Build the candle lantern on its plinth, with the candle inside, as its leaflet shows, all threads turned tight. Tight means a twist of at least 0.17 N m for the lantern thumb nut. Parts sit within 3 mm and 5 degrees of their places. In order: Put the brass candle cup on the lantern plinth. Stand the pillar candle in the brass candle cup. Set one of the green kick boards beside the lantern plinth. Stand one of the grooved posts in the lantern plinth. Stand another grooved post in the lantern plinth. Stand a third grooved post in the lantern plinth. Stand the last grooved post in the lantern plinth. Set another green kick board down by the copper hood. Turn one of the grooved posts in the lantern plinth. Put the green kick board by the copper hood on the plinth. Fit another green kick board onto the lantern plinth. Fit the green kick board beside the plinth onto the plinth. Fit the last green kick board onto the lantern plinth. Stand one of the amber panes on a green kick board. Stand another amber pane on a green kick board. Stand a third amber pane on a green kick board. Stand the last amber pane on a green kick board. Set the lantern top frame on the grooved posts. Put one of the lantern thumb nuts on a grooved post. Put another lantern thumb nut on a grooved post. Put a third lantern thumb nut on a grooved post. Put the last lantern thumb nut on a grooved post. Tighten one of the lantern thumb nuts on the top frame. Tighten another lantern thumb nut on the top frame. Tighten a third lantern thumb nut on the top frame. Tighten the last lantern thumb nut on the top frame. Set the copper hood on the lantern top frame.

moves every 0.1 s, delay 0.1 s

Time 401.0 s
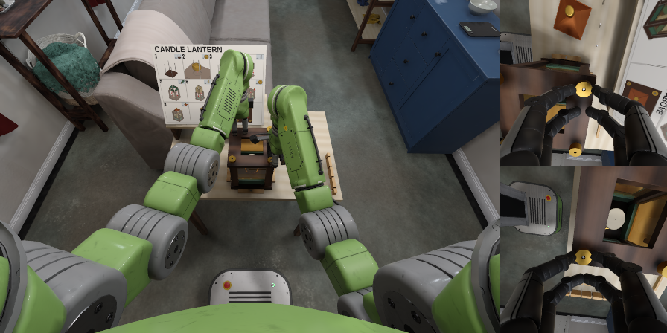C561 R525662347500600500487500599018t518483646i518517646m482505642r482494642e543622276 L493662381500600500492500600019t518517646i518483646m482493642r482507642e472608307

L500498497500512500500t500476488i500533482m500520489
L499498495500524500500t500475488i500535481m500521488r500479488
Ri499466482r500520489 L499498494501530500500
Ri499466482 L498498494501531500500
Ri499466482 L498498494500531500500
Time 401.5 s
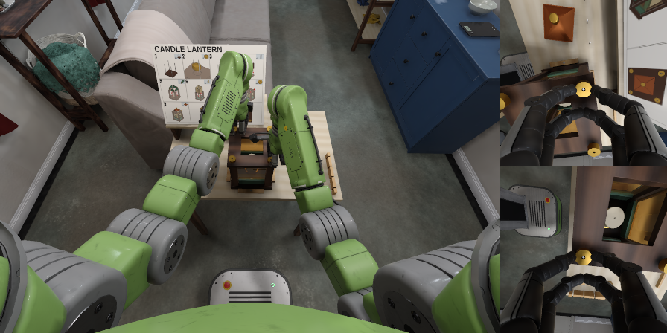C561 R525662347500600500488500599018t518483646i518517646m482505642r482494642e543622276 L493662379500600500525500597018t519516646i518483646m482495641r482505641e471608305

Ri499466482 L497498494500531500500
Ri499466482 L497498495500532500500
Ri499466482 L497498495500530500500
Ri498466482 L497498497500519501500
Rt500524489i498466483
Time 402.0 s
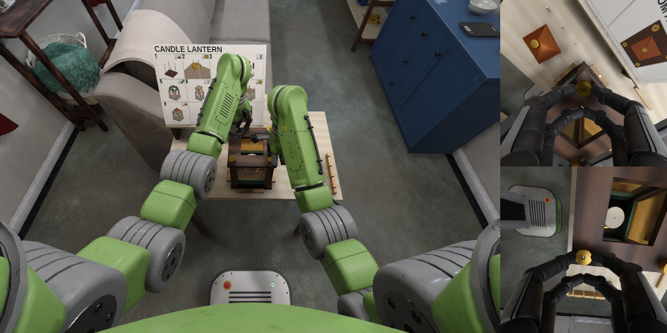C561 R525662347500600500488500599018t518483646i518517646m482505642r482494642e543622276 L492662377500600500571500571018t519516646i518483646m482495641r482505641e470608303

Ri498466483
Ri498466483
R500499499500502499500i498466482m500480489 L499498499501502500500
R500499497500510499500i498467482m500481489r500519489e500497499 L498498498501510500500e500501500
R500499496500518500500t501523489i498467483 L497498498500518500500
R501499497500515500500i498467483 L497498497500522500500
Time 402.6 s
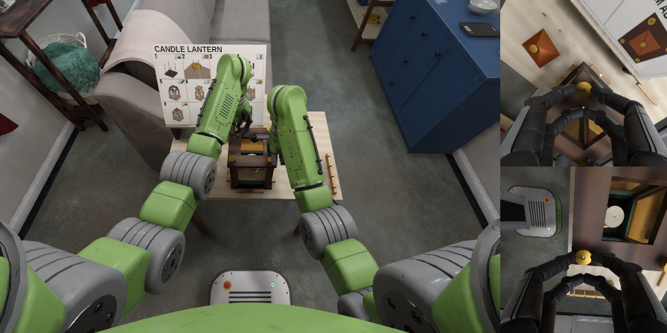C561 R525662347500600500493500600018t518483646i518517646m482505642r482494642e543622275 L492662377500600500576500565018t519516646i518483646m482495641r482505641e470609302

R502499498i498467483r500519490 L497498498500522500500
Ri498468484 L498498498501514500500
Rt500522490i498468484m500482490r500518490 L499498499
Ri498468484
Ri498468484
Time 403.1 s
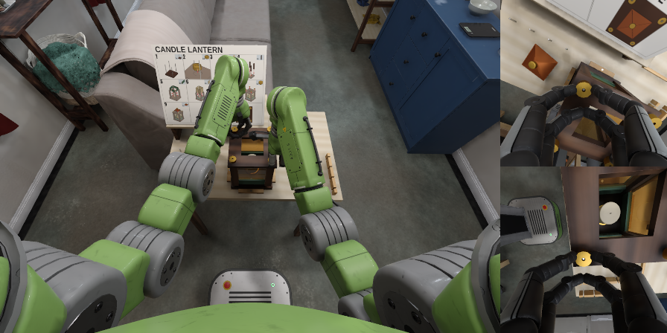C561 R525662346500600499506501600017t519484646i518517646m482505642r482494642e544622275 L491663376500600501591500542018t519517646i518483646m482495641r482505641e470609301

R501499499500500500500t500521490i498468484
Ri498468484
Ri498469484
Ri498469484 Li501536480
R500499499i498469484 Li501536480
Ri498469484 Li501536480
Ri500468484m500483490r500517490 Lm500520488
Lr500480488
R500499499m500484490r500516490 Lm500519488r500481488
hold
Rm500485490r500515490 Lm500518488r500482488
Lm500517488
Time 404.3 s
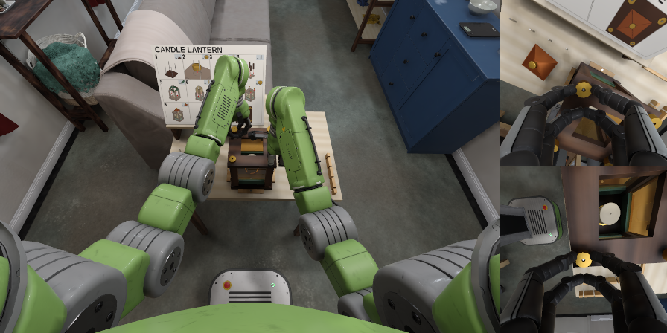C561 R524663347500600499506501600016t518484646i518516646m482505641r482494641e543622275 L490663376500600500591500542018t519517646i518483646m482495640r482505641e470609302

Rm500486491r500514491 Lr500483488
Rt500512496i500482493m500494496r500506496 Lr500482489
Rt500501499i500498499m500504500r500496500 Lm500518489
Rt500499500i500501500m500506501r500494501
Rt500499500i500501500m500506501r500494501 Lm500519490r500481489
Rt500499500i500501500
Rt500498500i500502500
Rt500494499i500505499m500509502r500493502 Lm500520489r500480489
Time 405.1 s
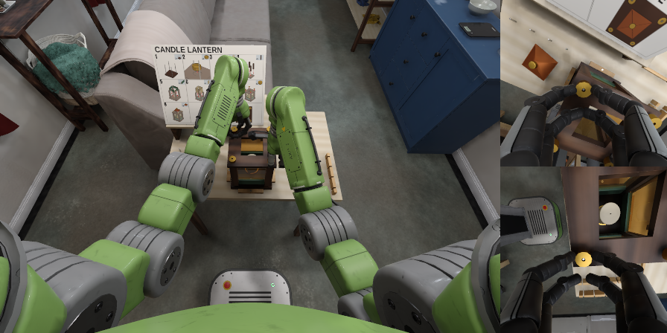C561 R524662347500600499506501600022t518481647i518519647m482511642r482488642e543622275 L490663376500600501591500542018t519517646i518483646m482495640r482505640e470609302

Rt500495500m500511504r500491504
Rt500497500i500503500m500510504r500490504
Rm500506502 Li503536480m500521488r500479488
Rm500503501 Li503536480
Li503536480
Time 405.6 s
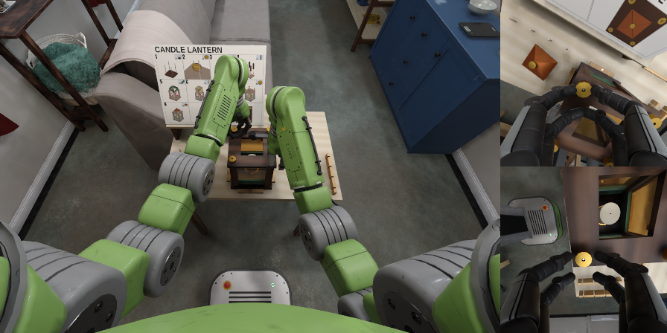C561 R524662347500600499506501600031t518476646i518524646m482522646r482478646e543622275 L490663376500600501591500542018t519517646i518483646m482495641r482505641e470609302

Li503536480
Li503536480
R501499499500499500500 Li503536480
R503499499500498500500 Li503536480
R503499501501490500500 Li503536480
R502498503501475500500 Li503536480
R499497505500463500500 Lt498476488i503536480
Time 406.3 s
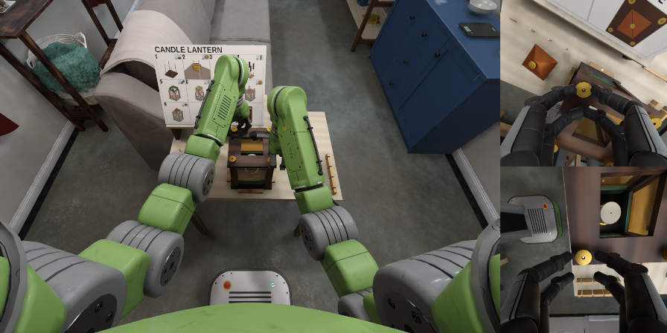C561 R525662347500600500500500600032t518476646i518524647m482523646r482477646e543622275 L490663376500600501591500542018t519517646i518483646m482495641r482505641e470609302

R498496505500458500500 Li504536480
R497497505500459500500 L500498499500501500500i504536480
R497500503500464500500 L500498499i504536480
R497502502500473500500 Li504536480
R499502500500486500500 Lt500476488i504536480
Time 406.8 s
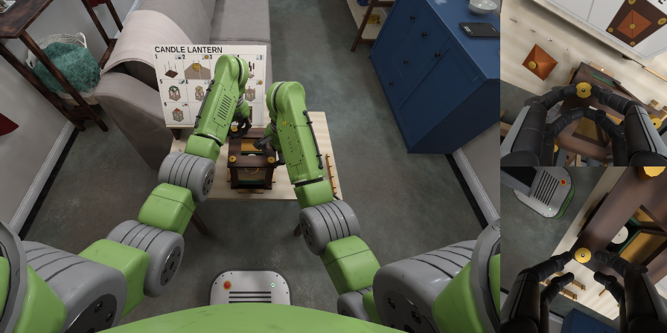C561 R524662350500600499437500578032t518476646i518524647m482523646r482477646e543618277 L491663376500600500591500542018t518517646i518483646m482495641r482505641e470608302

R500501499 Li504536480
Li504536480
R500500499 Li504536480
Li504536480
Li504536480
Rt500505500i500495500m500496500r500504500 Li504536480
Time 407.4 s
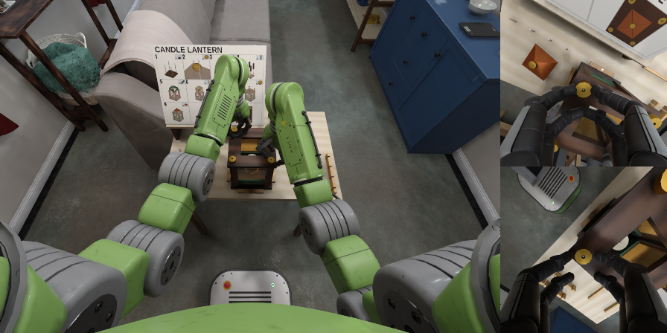C561 R524663350500600499428501569032t518476646i518524647m482523646r482477646e543618278 L491663376500600500591500542018t519516646i518483646m482495641r482505641e470608302

Rt500510500i500489500m500490500r500510500 Li504536480
R500499499501501500500i500492500m500492500r500508500 Li504536480
Rt500506498i500491497m500491498r500508498 Li504536480
Rt500514493i500479490m500482491r500518491 Li504536480
Rt500523488i500467482m500472484r500528484 Li504536480
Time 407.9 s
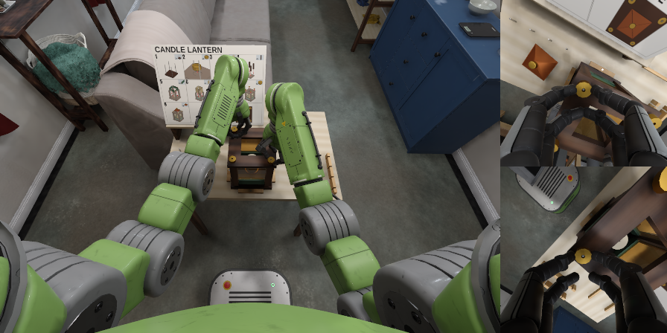C561 R524662350500600500429500570020t518482647i518518647m482513645r482486645e543618277 L490663376500600500591500542018t519516646i518483646m482495641r482505641e470608302

Rt500524488i500466481m500475485r500525485 Li504536480
Rt500526487i500464480m500478488r500522488 Li504536480
Li504536480
R499498499500501500500 Li504536480
Li504536480
Li504536480
R500499498500504500500 Li504536480
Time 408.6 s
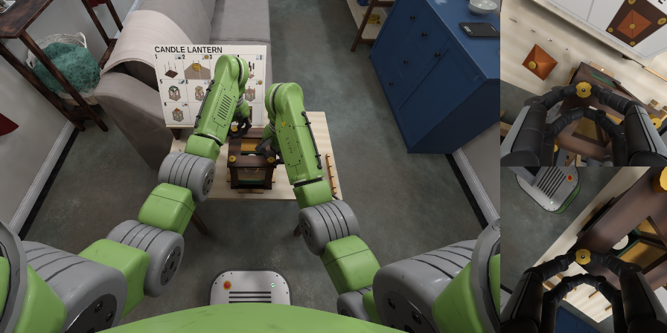C561 R524663350500600500429500571017t518483646i518516646m482505642r482495642e542618277 L490663376500600500591500542018t519516646i518483646m482495641r482505641e470608302

R501499497500513500500 Li504536480
R502498497500521500500 Li504536480
R502498496500523500500 Li504536480
R502499496500519500500 Li504536480
R501499498500511501500 Li504536480
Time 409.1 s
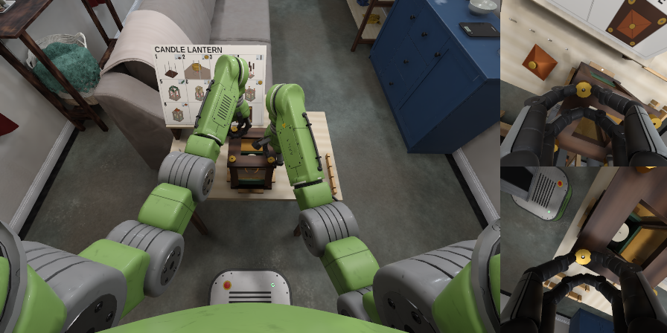C561 R525663349500600500451500587018t517483646i518517646m482505642r482495642e543620277 L491663376500600500591500542018t519517646i518483646m482495641r482505641e470608302

Li504536480
Li504536480
Rt501524489i500469484m500481490r500518490 Li504536480
Rt500514495i500482493m500489495r500511495 Lt499486494i503522491m500512494r500488494
Rt500501500i500498500m500499500r500501500 Lt500499500i500502500m500501500r500499500
Rt500499500i500501500m500501500r500499500 Lt500501500i500499500m500499500r500501500
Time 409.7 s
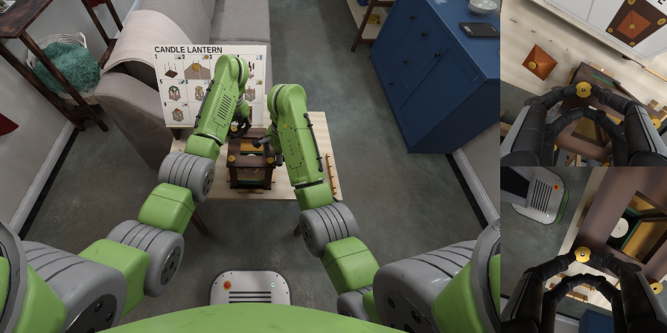C561 R525663349500600500457500590017t518483646i518516646m482505642r482495642e543621277 L490663376500600500591500542018t519517646i518483646m482495641r482506641e470608302

Rt500499499 Lt500501500i500499500m500499500r500501500
Rt500499499i500501499m500501499r500499499 Lt500502499i500499499m500499499r500501499
Rt500498499i500502499m500502499r500498499 Lt500502500i500499500m500498500r500502500
Rt500494500i500506500m500511502r500489502 Lt500506500i500495499m500490502r500510502
Ri500506500m500513503r500487503 Lt500504501i500495500m500487504r500512504
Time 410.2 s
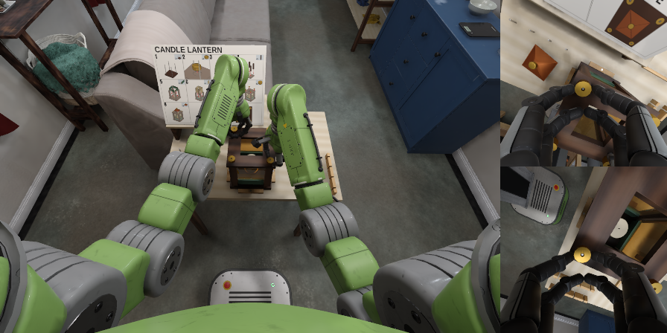C561 R525663349500600500456500590024t518479646i518519646m482508642r482492642e543621277 L491662376500600500591500541025t519520646i518479647m482492642r482509642e470608302

Rt500497501m500513504r500487504 Li500497500m500487504r500512504
Rt500500501 Lm500491503r500508503
Rm500505502r500495502 Lt500501500r500505501
Ri500500501 Lm500497501r500503501
Rm500502500
Rr500499500
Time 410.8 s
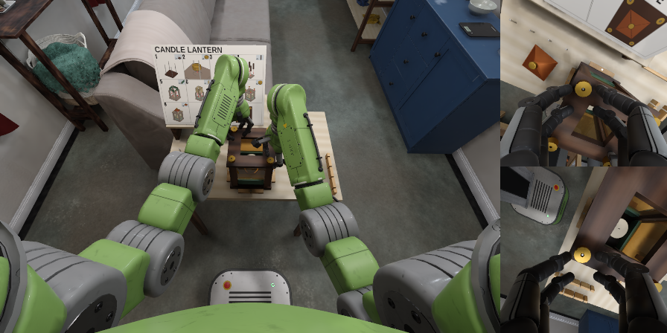C561 R525663349500600500456500590033t518475647i518524647m482523647r482476647e543621277 L491662376500600500591500541033t519524647i518475646m482477646r482523646e470608302

R500494499500497500500 L500494498500497500500m500499500r500501500
R500483499500491500500e499485502 L499484498500491500500e500498502
R500476500500480499500 L499478497500480500500
R499477502500465499500 L499479495500466500500
R499481504500455500500 L498485491500456500500
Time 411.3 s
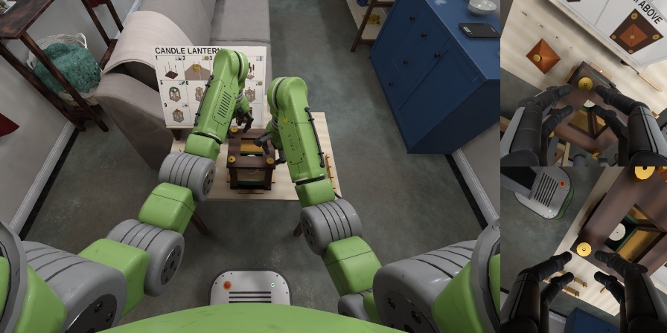C561 R525657350500600500439500579033t518475647i518524647m482524646r482476647e543617277 L490657376500600501581500559033t519525647i518475646m482476647r482524647e470609302

R499482507500451500500 L497487490500452500500
R499484509500450500500 L497489488499451500500
R499485510500450500500 L497491487499452500500
R499486511500451500500 L496491486499452500500
R499487512500451500500 L496492486499452500500
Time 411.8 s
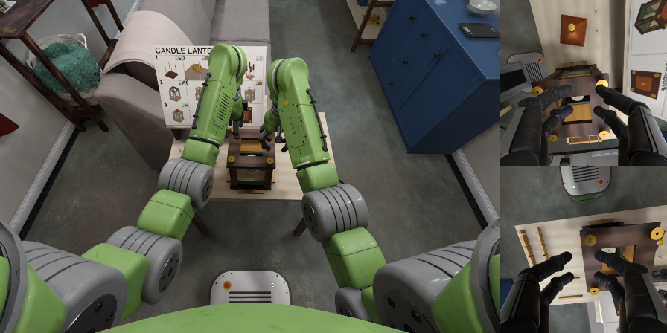C561 R524649354500600500400500503033t518475647i518524647m482524646r482476647e542606281 L489651370500600501508499600033t519525647i518475646m482476647r482524647e469611299

R499487513500451500500 L496492485499452500500
R499488514500450500500 L496493485500452500500
R499489514501450500500 L496494485499452500500
R499490514501451501500 L496495485499452500500
R499490515500451501500 L496495484499452500500
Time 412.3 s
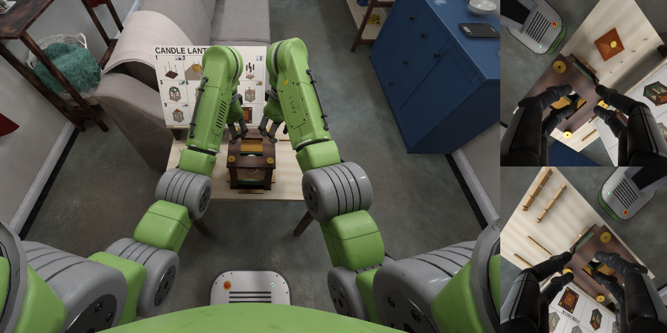C561 R524643362500600500435500424033t518475647i518524647m482524646r482476647e541596287 L487648363500600500429500571033t519525647i518475646m482476647r482524647e468614294

R499491515500451500500e497497519 L497495484499452500500
R498492515501451500500 L496495484499451500500
R498493516501450500500e497500518 L496496484499451500500
R499494516501450500500e497498518 L496497484499452500500
R499498516501451500500 L496498484500452500500
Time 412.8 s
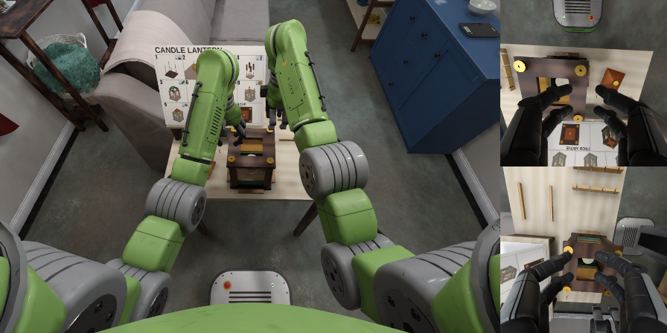C561 R523639371500600499517499402033t518475647i518524647m482524646r482476647e540592296 L485646356500600500400500491033t519525647i518475646m482476647r482524647e466611287

R499504512501451501500e498501513 L496498484500451500500
R499511505501450501500 L496499483499451500500
R500516500501450500500e500512502 L496502485499452500500
R500518498501451500500e500510500 L497506488500452500500
R500518498500451500500 L498510491500452500500
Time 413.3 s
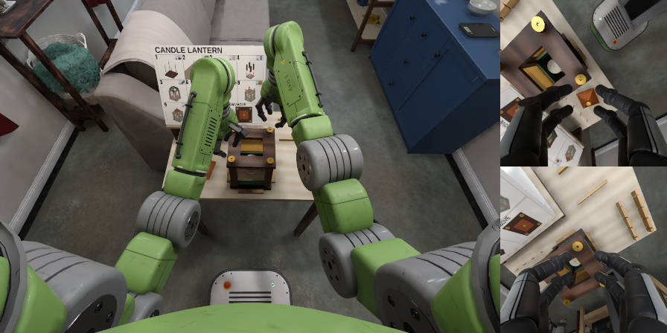C561 R523643375500600500587500451033t518475647i518524647m482524646r482476647e539592301 L483645348500600500442500418033t519525647i518475646m482476647r482524647e463610279

R500517499500451500500e500510501 L499512495500452500500e499499494
R500516500500454500500e500510500 L500514498499455500500
R500515499501460501500e501507499 L501512500500461500500e499500499
R500510498500472501500e501501499 L500509499500472500500e499503500
R501504498500486500500 L500502499501486500500e500501500
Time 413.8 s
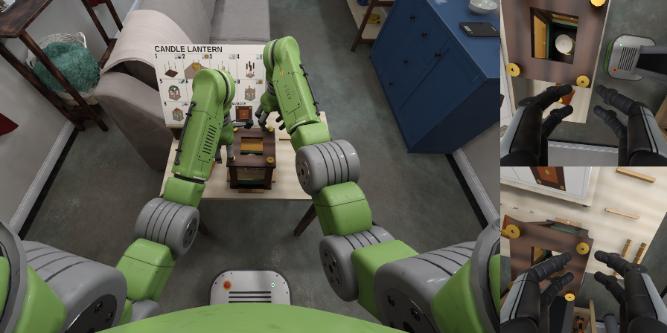C561 R523652375500600500596500528033t518475647i518524647m482524646r482476647e539597300 L483652347500600500516500401033t519525647i518475646m482476647r482524647e463613276

hold
hold
hold
R500509499t500501500i500499500m500499500r500501500 L501509498t500498499i500502499m500503499r500497499
R500518500 L502519498t500494498i500507498m500508498r500492498
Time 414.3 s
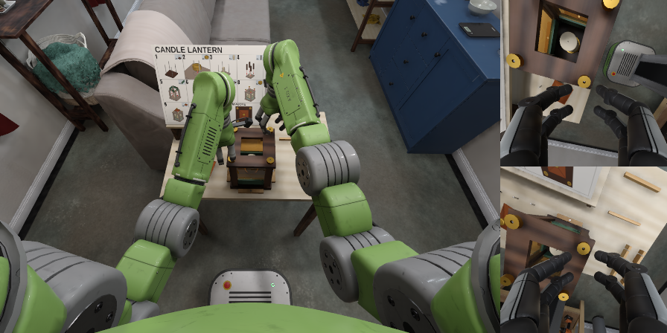C561 R523653375500600500594500535033t518475647i518524647m482524646r482476647e539596300 L483652347500600500523500403033t519525647i518475646m482476647r482524647e463613276

R500522499e500507500 L501523498t500498500i500502500m500502500r500498500e499511497
R500519499 L500519499t500501501i500499501m500498501r500502501
R500512498 L500512498
hold
hold
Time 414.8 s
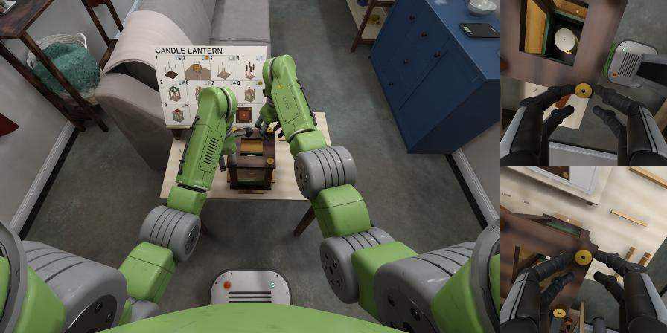C561 R523663375500600499594500535031t518476647i518523647m482523646r482477647e539601300 L483663346500600500523500403030t519523647i518477646m482477647r482523647e462619274

hold
Rt500504500i500496500m500498500r500503500 Lt500497500i500503500m500503500r500497500
Rt500509500i500491500m500492500r500508500 Lt500491500i500508500m500509500r500491500
R501499498501501500500t500506500i500495500m500494500r500506500 Lt500496500i500503500m500503500r500497500
Rt500505498i500493497m500493498r500507498 L499499499500501500500t500496499i500507498m500507498r500493498
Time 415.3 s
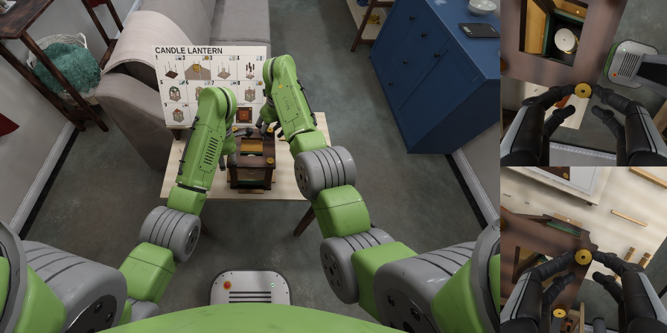C561 R523662375500600500594500535022t518481647i518519647m482520646r482481647e539601300 L483662347500600500523500403022t519518647i518480647m482481647r482519647e462619274

R501499498500501500500t500508496i500488495m500490496r500510496 L499499499t500493496i500512495m500511495r500489495
R500499498500503500500t500512495i500483493m500486494r500514494 L500499499500503500500t500489496i500516494m500515494r500485494
R499499498500511500500i500484494m500489496 L500499501500511500500
R497498498500520500500t500513496i500483494m500493498 L500499502500521500500t500489496i500516494m500507497r500493497
R495498498500533500500r500504499 L500499504500533500500m500505499r500495499
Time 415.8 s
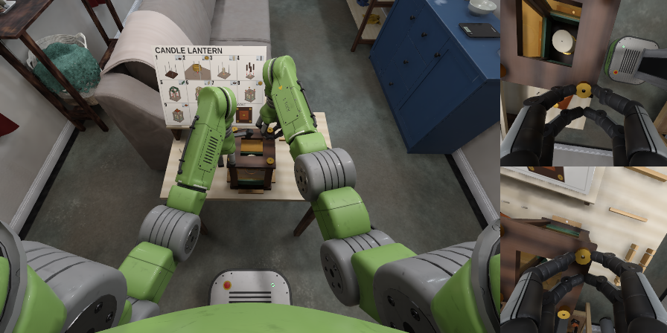C561 R523663375500600500597500524019t518482646i518517646m482507642r482494642e539601299 L483662347500600500512500401019t519517646i518482646m482494642r482506642e462619274

R494499499500544500500 L501499505500543500500t499488496
R493499500500551500500 L503499506500551500500
R493499501500555500500 L504499507500555499500
R493499503501558500500 L506499506500558499500e502487508
R494499505501558500500 L507499505501558500500e503487505
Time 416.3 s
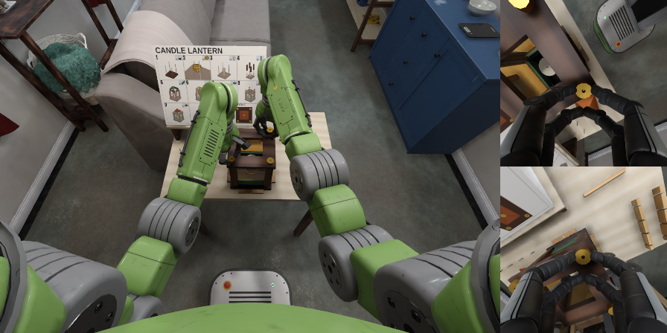C561 R519662376500600500583500444019t518482647i518517646m482506642r482494642e538605301 L484663351500600499434500425019t518517646i518482646m482494643r482506643e463615277

R496499506500558500500 L509499503501558500500e504487504
R497499506500558500500 L510499502500558500500e504488504
R499499507500558500500 L510499500500557500500
R501499507500558500500 L510499498500557500500
R503499507500558500500 L510499496500558499500
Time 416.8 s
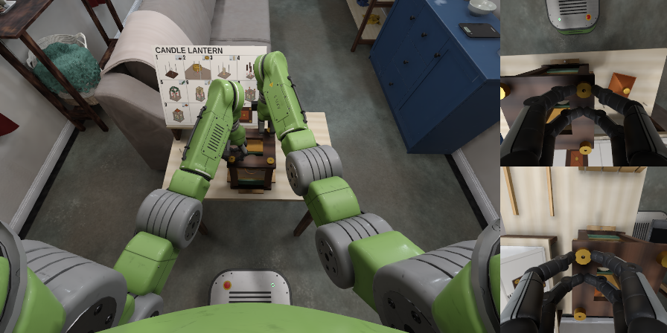C561 R517662380500600500493500400019t518482647i518517647m482506642r482494642e536607304 L488662352500600499402500519019t518517647i518482646m482494643r482506643e465608279

R505499506500558500500 L509499494500558499500
R506499505500559500500e501500505 L508499492501558500500e502502497
R507499504500558500500e501498504 L507499491501558500500e501506496
R509499502500558500500e502497504 L505499490500558500500e500506496
R509499501500558500500e502496503 L503499490499558500500e500505496
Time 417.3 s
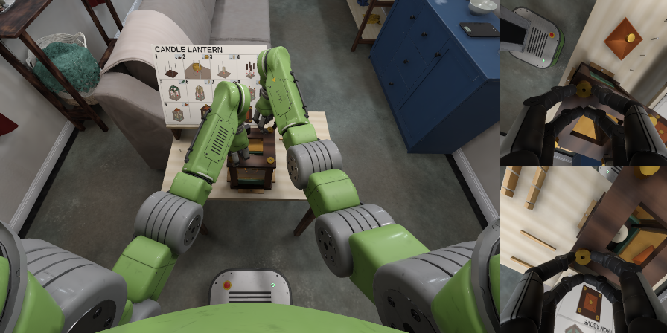C561 R520662383500600500410500455019t518482647i518517647m482506642r482494642e537606308 L492662349500600500467500595019t518517647i518482646m482494643r482506643e466606277

R509499499500558500500e502496502 L501499489500558500500e499507495
R509499497500558500500e502496501 L499499489500557500500e498507494
R509499495500558500500e502497499 L498499490500558500500e498505494
R509499494500558500500e502498500 L496500491500558500500e497506495
R507499492500558500500 L494500492500558500500e497506496
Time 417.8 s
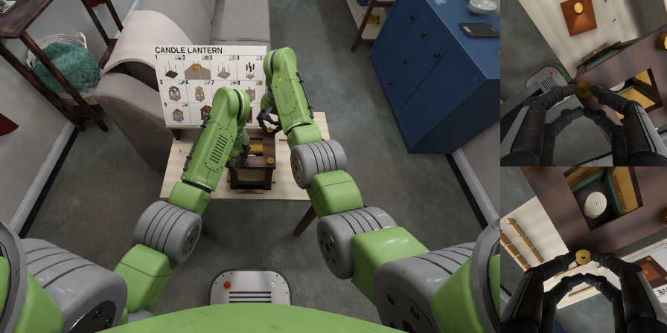C561 R524663383500600500416500555019t518482647i518517647m482506642r482494642e539606307 L491662345500600500565500576019t518516646i518481646m482494643r482506643e465610273

R506499491501558500500e502506498 L493499493500558500500i499517494e497506497
R504499490500558500500 L492499495499558500500e497504498
R502499490500558500500e501503498 L491500497500558500500e497501500
R500500490500558500500e500501499 L491500499500558500500e498501501
R499499490500557500500 L491499500500557501500e498498502
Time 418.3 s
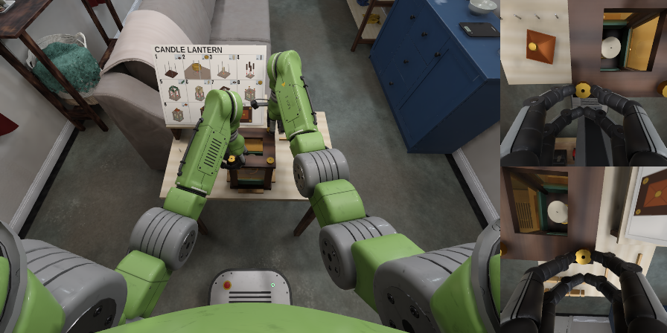C561 R526662379500600500505500600019t518483647i518517647m482506642r482494642e540609304 L487662343500600500599500483019t518516646i518481646m482494643r482506643e463612270

R498499491500547500500 L493500502500547501500i499518494
R498500493500536500500 L495500502500535500500t500489495i499517494
R499499496500520500500 L497499500500520500500i499517494
Li499517494
Li498517494
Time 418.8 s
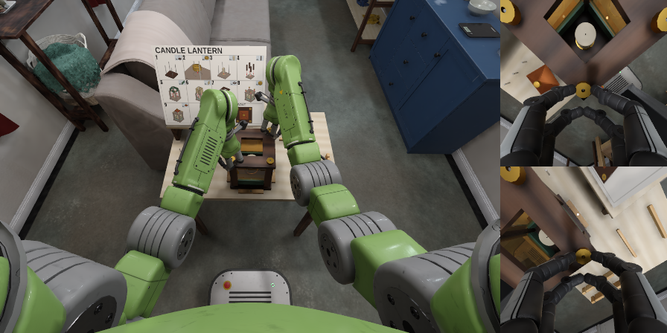C561 R525663377499600500564500577019t518483647i518518647m482506642r482494642e540618302 L484663344500600500569500427019t518516646i518482646m482494643r482506643e462610271

R501499498500500499500 Li498517494
Li498517494
R500499499500500500500 Li498517494
Li498517494
Li498517494
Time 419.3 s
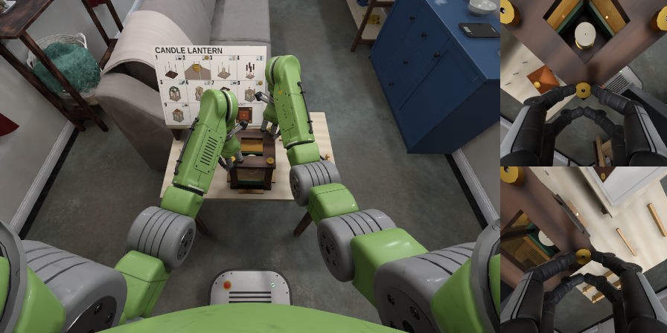C561 R525663377500600500564500577019t518483647i518517647m482506642r482494642e540619303 L484663344500600500569500427019t518517646i518482646m482494643r482506643e462610271

Rt500509496i499487495m500497498 Lt500492497i499513496m500504498r500496498
R501499499500498500500t500503499i500495499m500499500r500501500 L500500499500498500500t500497499i500505499m500501499r500499499
R501499499500495500500t500499500i500501500m500501500r500499500 L501499498500495500500t500501500i500499500m500499500r500501500
R501498500500486500500t500499500m500501500 L502498497500486500500t500501500m500499500r500501500
R502497502500474500500t500499500i500502500m500502500r500498500 L503497496500475500500t500502500i500498500m500498500r500502500
R502495505500458500500t500498500i500502500m500503500r500497500 L506496496500459500500t500502500i500498500m500497500r500503500
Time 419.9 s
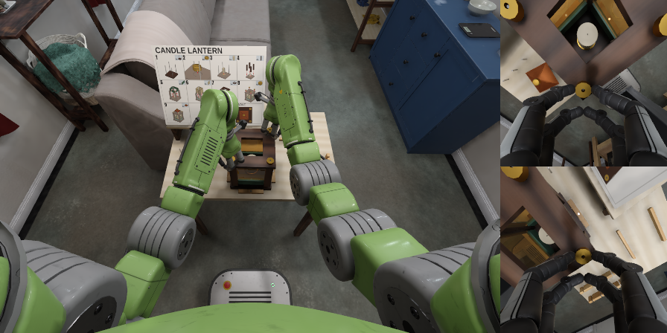C561 R525662377500600500556500583022t518481647i518519647m482508643r482493643e540619303 L484662344500600500575500434022t518518646i518480647m482493643r482508643e462611271

R502495507500446500500t500495499i500505499m500508501r500492501 L509495496500446500500t500505500i500495500m500492501r500508501
R501497507500440500500m500511502r500489502e500493508 L510497497500440500500m500489503r500511503e503504503
R499498507500438500500i500502500m500511503r500489503 L509498499500438500500i500498500m500489503r500511503
R496499507500438500500t501500500m500508503r500492503 L509499502500438500500i500501500m500492502r500508502
R494499507500438500500t500501500m500505502r500495502 L509499504500438500500m500495501r500505501
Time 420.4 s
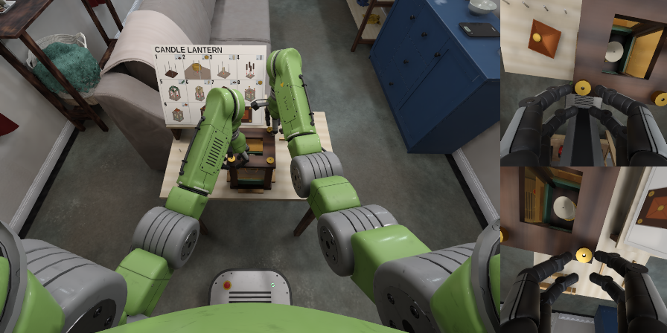C561 R526660381500600500467500594032t518476646i518524646m482518644r482482645e540614307 L488660343500600500598500521032t518524647i518475647m482482645r482518645e463613272

R493499505500438501500r500497501 L507500505500438500500
R492499503500439501500 L505499506500438500500m500498501
R491499501501438500500m500501500 L504499507501438500500r500501500
R491498499501438500500r500499500 L502499508501438500500
R491499496500438500500 L499500508500438500500
